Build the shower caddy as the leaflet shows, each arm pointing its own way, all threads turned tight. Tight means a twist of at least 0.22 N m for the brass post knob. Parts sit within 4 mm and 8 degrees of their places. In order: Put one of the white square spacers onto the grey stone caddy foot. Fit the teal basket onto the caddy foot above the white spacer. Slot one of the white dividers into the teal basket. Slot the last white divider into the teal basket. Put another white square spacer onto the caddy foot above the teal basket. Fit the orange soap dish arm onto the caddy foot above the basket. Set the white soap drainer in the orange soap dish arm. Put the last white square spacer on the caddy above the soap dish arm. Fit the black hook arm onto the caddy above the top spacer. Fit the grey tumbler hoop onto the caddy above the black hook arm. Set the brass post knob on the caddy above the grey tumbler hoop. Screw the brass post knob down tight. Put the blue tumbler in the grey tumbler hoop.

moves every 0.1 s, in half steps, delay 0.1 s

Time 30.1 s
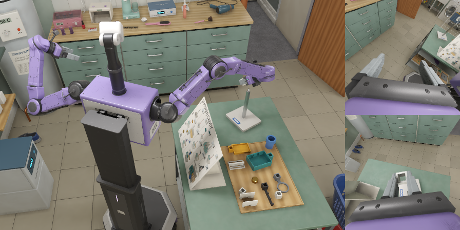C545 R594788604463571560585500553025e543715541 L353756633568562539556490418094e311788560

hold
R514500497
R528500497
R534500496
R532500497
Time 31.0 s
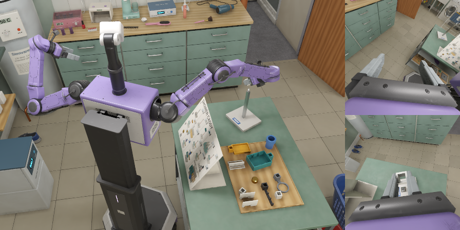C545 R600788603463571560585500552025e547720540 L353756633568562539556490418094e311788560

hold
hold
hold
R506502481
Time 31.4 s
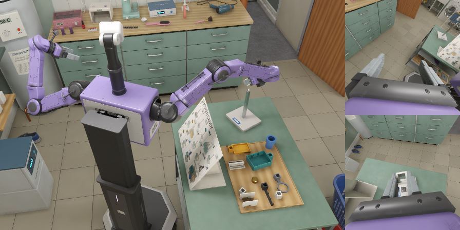C545 R600788603463571560585500552025e547720540 L353756633568562539556490418094e311788560

R511506465
R512514458
R510522468
R506532481
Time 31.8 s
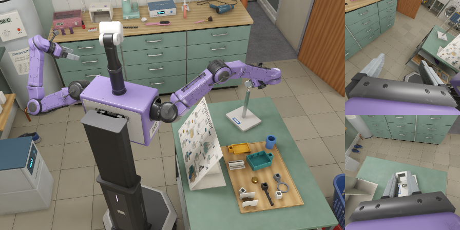C545 R601789598463571561585500552025e548720538 L353756633569562539556490418094e311788560

R503540492
R500544500
R500546500
R500560500e510530515
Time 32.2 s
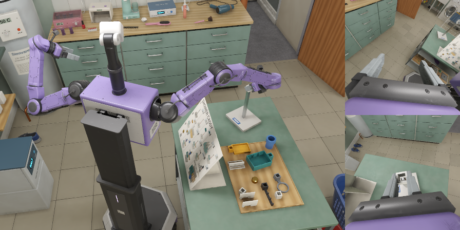C545 R602796597463571560585500552025e550723538 L353756633568562539556490418094e311788560

R499578498e516540517
R500602500e518556522
R500618500
R500628500
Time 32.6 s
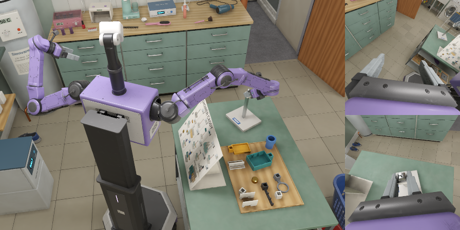C545 R602811597463571560585500552025e553731541 L353756633568562539556490418094e311788560

R500630500500500500500
R500632500
R500630500
R500622500e510604511
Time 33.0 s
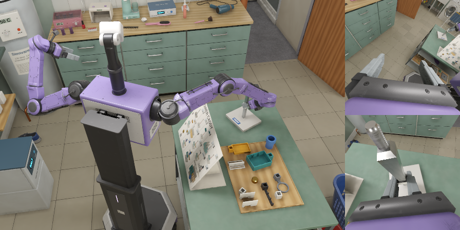C545 R602832597462571560585500553025e556746542 L353756633568562539556490418094e311788560

R500610500
R500586500
R500562500
R500534500
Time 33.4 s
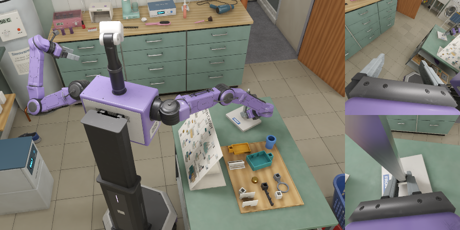C545 R602848597462571560585500553025e557761543 L353756633568562539556490418094e311787560

hold
hold
hold
hold
R500502500500500500540
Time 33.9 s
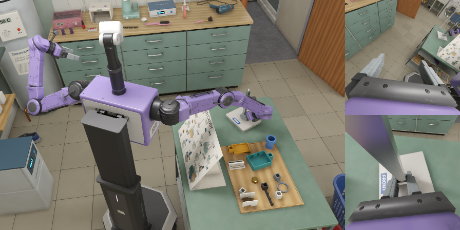C545 R602850597463571560585500552025e557763543 L353756633568562539556490418094e311787560

R500502500500500500540
R500502500500500500540
R500500500500500500529
hold
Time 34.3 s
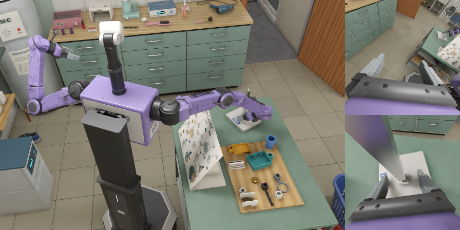C545 R602850597463571560585500552091e557763543 L353756633568562539556490418094e311787560

hold
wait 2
R503496496
R511480483
R522460464
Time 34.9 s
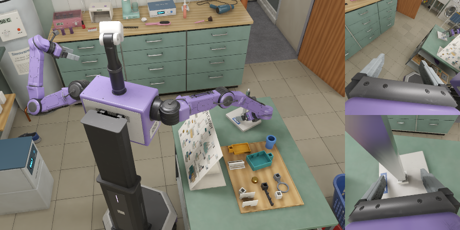C545 R602849596463571560585500552094e557763543 L353756633568562539556490418094e311787560

R530440441496496497500
R534434423494490497500
R528446411487478493500
R517466407483470489500
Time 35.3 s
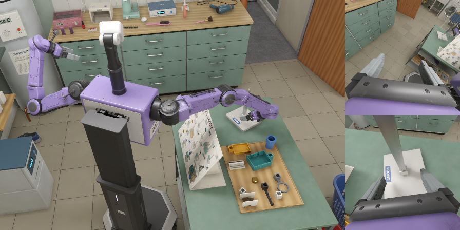C545 R607840585462573557583500556094e559755538 L353756633568562539556490418094e311787560

R509486409480464483500e499474498
R502496413479460482500
R501502416478458480500
R499502417479458477500
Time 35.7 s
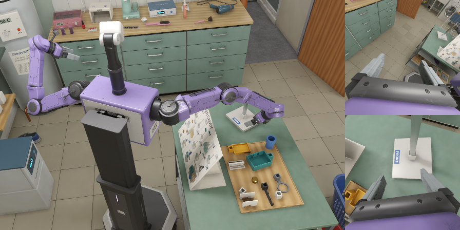C545 R608838571459582539569500572094e559751538 L353756633568562539556490418094e311788560

R502504418481458476500
R502504418482458475500
R504504417482458475500
R504504418484458474500e482470530
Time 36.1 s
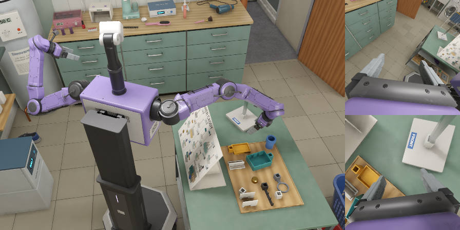C545 R608839557464591521550500587094e557745540 L353756633568562539556490418094e311787560

R505502420486460473500e478468532
R504502421489460474500e477470530
R505500420490460473500
R505502420492458472500
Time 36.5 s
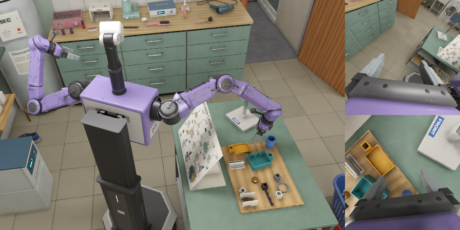C545 R609839544475596508529500596094e554740545 L353756633568562539556490418094e311788560

R506502422494458472500
R507502424494458472500
R507500424496458471500
R507500424498458470500e488468499
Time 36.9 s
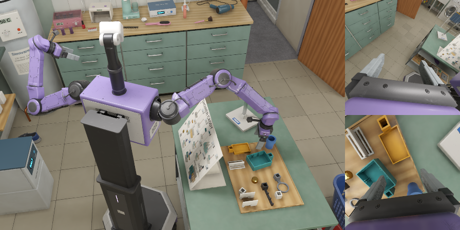C545 R610840532490599501506500600094e551734547 L353756633568562539556490418094e311788560

R505500425500460470500
R506500426502460470500
R507500431503462471500
R507500435504462473500
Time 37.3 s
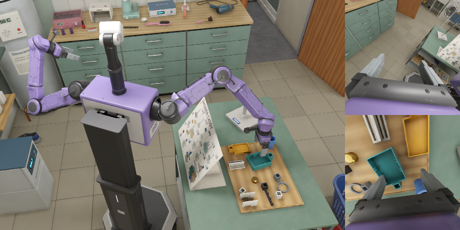C545 R612840520507600502483500599094e551728543 L353756633568562539556490418094e311787560

R504500448503470480500
R503500462503478485500
R502500478503486492500
hold
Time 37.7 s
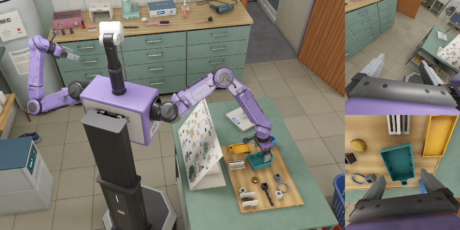C545 R612839512516599505469500595094e552724535 L353756633568562539556490418094e311788560

hold
hold
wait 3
R499520498
R497542499
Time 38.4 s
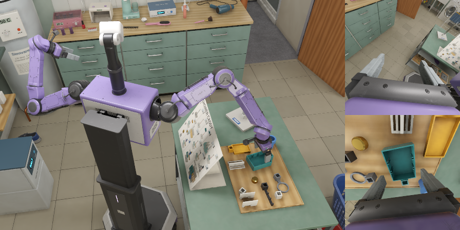C545 R612840512516598506468500595094e552724534 L353756633568562539556490418094e311787560

R497562499
R500566500e523544492
R500558500e520540494
R500544500e513530495
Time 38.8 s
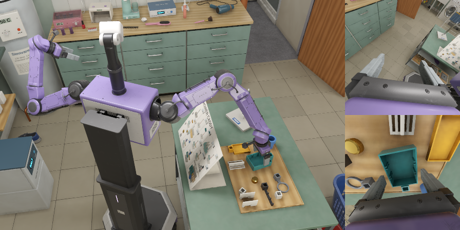C545 R612849512516599506468500595094e556730532 L353756633568562539556490418094e311787560

R500524500499500498500
hold
hold
hold
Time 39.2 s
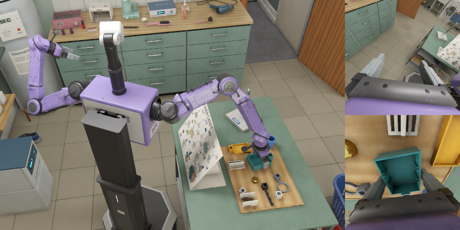C545 R612853512517598505468500595094e557732531 L353756633568562539556490418094e311788560

hold
R500500500500500500460
R500500500500500500460
R500500500500500500490
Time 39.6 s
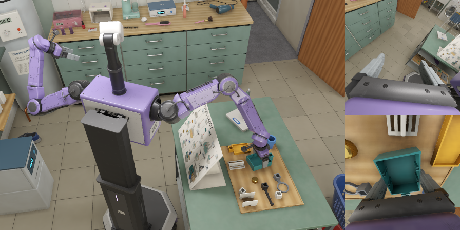C545 R612853512517598505468500595083e557732531 L353756633568562539556490418094e311788560

R500500500500500500490
R500500500500500500490
hold
R498496501
R497474506500502500500
R493446517500506500500
R487418539500516500500
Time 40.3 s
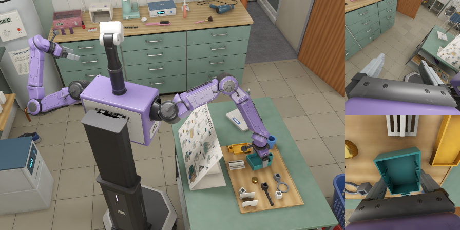C545 R612850513517598505469500595083e556730533 L353756633568562539556490418094e311788560

R478404561500526500500
R471400581500534500500
R466402595500540500500
R463404601499542503500e399462601
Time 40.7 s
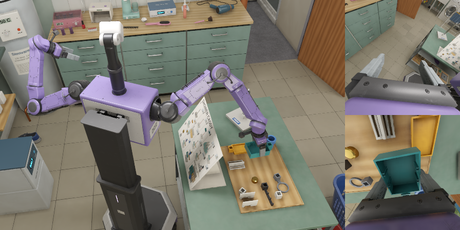C545 R608834524518598502485500599083e544720545 L353756633568562539556490418094e311788560

R462406604499542503500e393472597
R461408606499542503500
R460408605500544500500
R461408606500544500500
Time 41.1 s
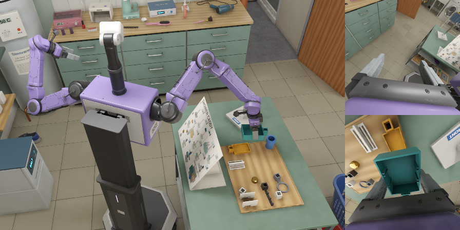C545 R602819541517598498509501600083e527715559 L353756633568562539556490418094e311788560

R461408606500544500500
R463410606501544502500
R464410607501544502500e417502535
R467414613501546502500
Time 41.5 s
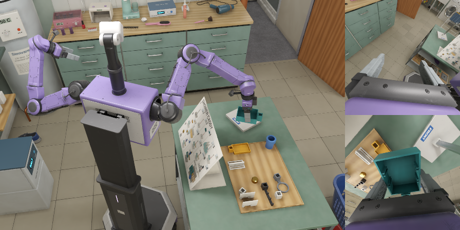C545 R596804558517598494534500594083e511714567 L353756633568562539556490418094e311788560

R471420617498548501500
R477428623498550501500
R486438627500550500500
R494450630500550500500
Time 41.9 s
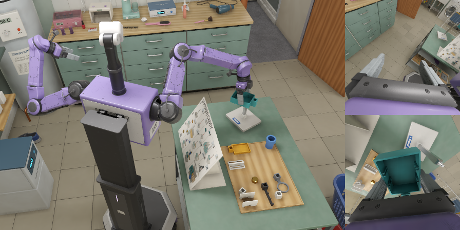C545 R591792578514598489558501581083e504716570 L353756633568562539556490418094e311788560

R503462630500550500500e533534514
R510476626500548500500e552544513
R517488618502546499500e566550510
R519498596502536499500
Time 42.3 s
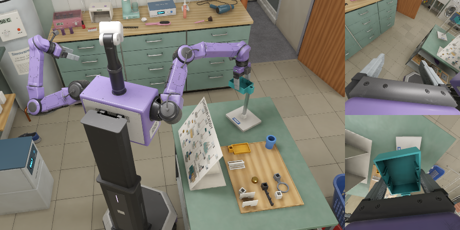C545 R592787599510598485578502563083e511722572 L353756633568562539556490418094e311788560

R518504572502528499500
R513504541
hold
hold
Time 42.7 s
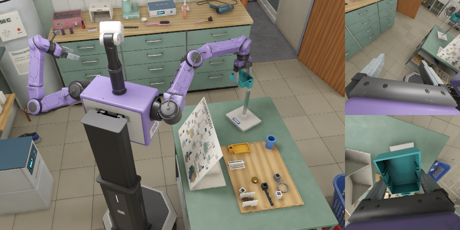C545 R595787608509598484585501553083e519727572 L353756633568562539556490418094e311788560

R498500501
hold
hold
hold
hold
